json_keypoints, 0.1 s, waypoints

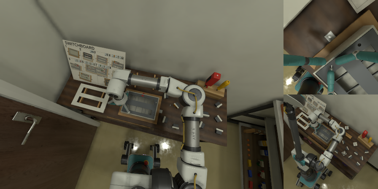R 491 150 38, 0 0 -100, 18 -98 0, 22, tips 0 -17 167, 15 8 167, -15 9 167. Base. Camera 272 2 862, 36 3 -93, 9 -100 0
{"arm": {"points": [491.3, 149.4, 158.0, 487.3, 170.0, 38.1, 494.6, 129.0, 38.0], "thumb": [0.0, -17.0, 166.9], "index": [15.0, 8.5, 167.4], "middle": [-15.1, 8.7, 167.2]}, "base": [0.0, 0.0, 0.000]}

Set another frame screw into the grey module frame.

{"arm": {"points": [495.6, 151.6, 161.2, 491.9, 172.0, 41.2, 498.9, 131.6, 41.1], "thumb": [0.0, -16.6, 166.9], "index": [15.1, 8.4, 167.3], "middle": [-14.5, 8.5, 167.2]}}
